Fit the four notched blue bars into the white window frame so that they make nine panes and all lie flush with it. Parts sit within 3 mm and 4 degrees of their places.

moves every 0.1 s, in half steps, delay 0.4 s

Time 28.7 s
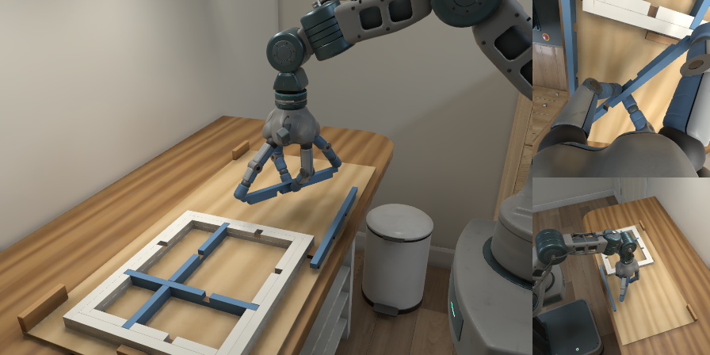C525 R510601458500600500443500582005t500489656i622500640m500513657r382500643e575513435

R423502400500564500500
R428506409500560500500
R441512423500550502500
R455518441500538502500e461526477
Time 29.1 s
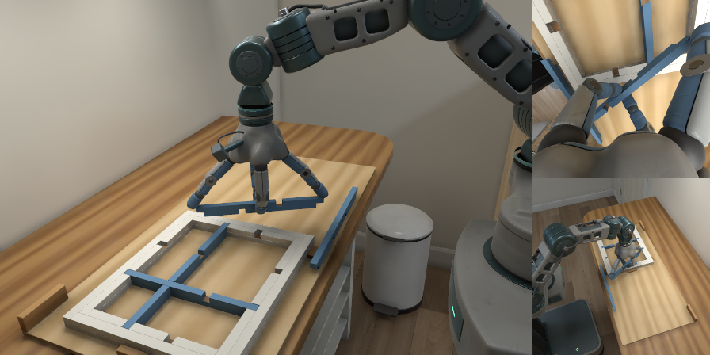C525 R493601434500600500492500600005t500489656i622500640m500513657r382500643e563516429

R470524461498526502500e475528486
R484522481498514502500
R495512493
R500502498500500500500
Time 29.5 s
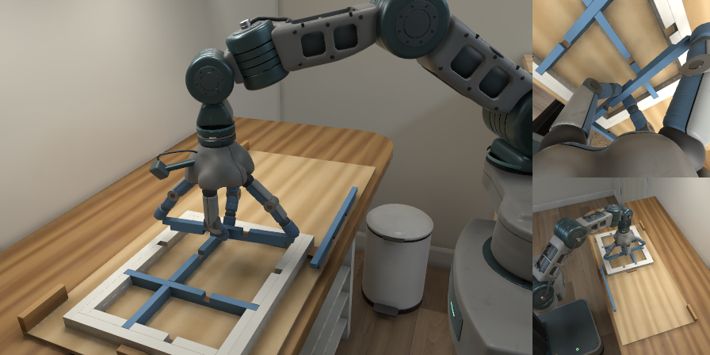C525 R479603416500600500531499595005t500489656i622500640m500513657r382500643e550521422

hold
hold
hold
R498510500
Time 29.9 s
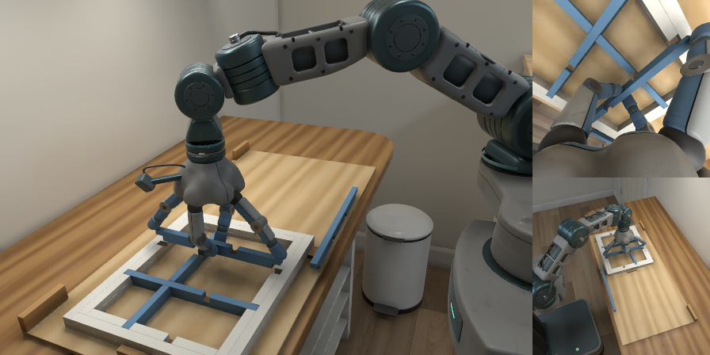C525 R476607412500600500540500592005t500489656i622500640m500513657r382500643e546525420

R498518498502498500500
R498518498
R499510496502498500500t500527481i493500505m500458463r507500505
R502508500
R502508500
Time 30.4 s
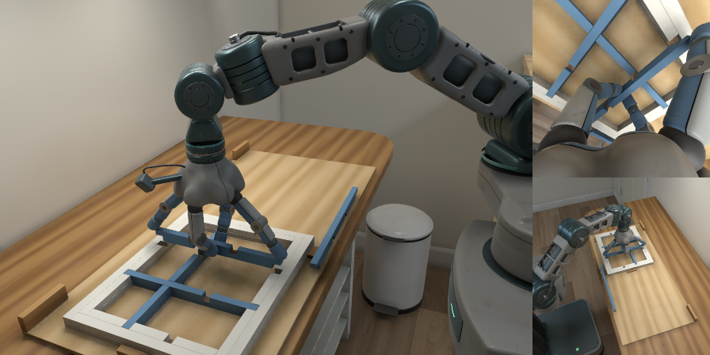C525 R476607412500600500539500592005t500489656i622500640m500513657r382500643e546525420

R502508502
R502506502
R501508504
hold
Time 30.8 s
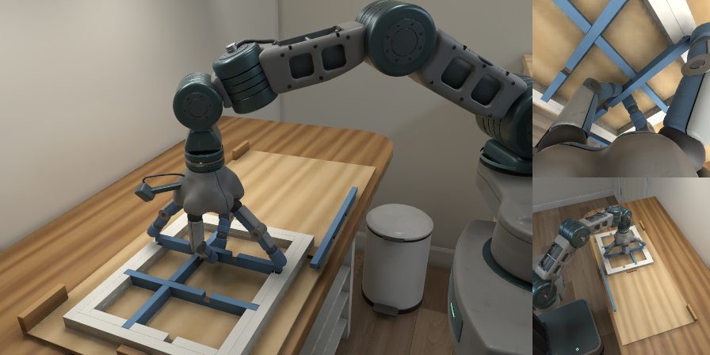C525 R476610412500600501538499592005t500489656i622500639m500513657r383500643e545526419

R498508502
R498506500i492500506
R498506500
R500506500
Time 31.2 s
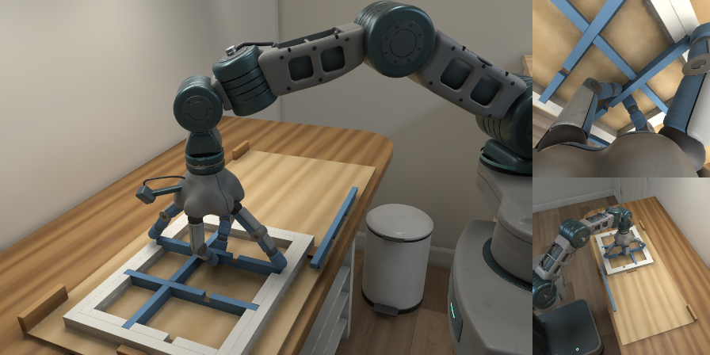C525 R476611412501600501539499592005t500489656i621500640m500513657r383500643e544527419

R502504500
R502504500
hold
hold
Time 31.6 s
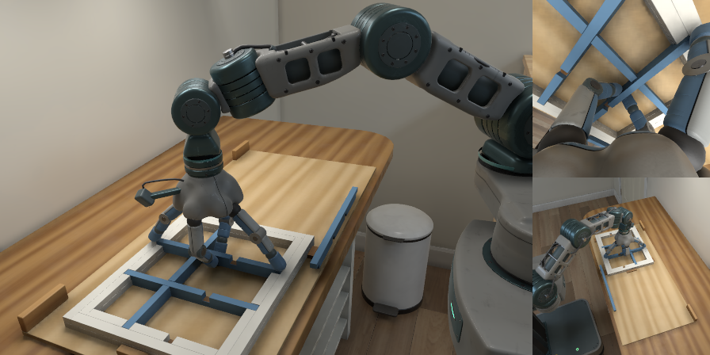C525 R475612412501600501539499592005t500489656i621500640m500513657r383500643e543527419

hold
R498504500
R496508501
R498510498
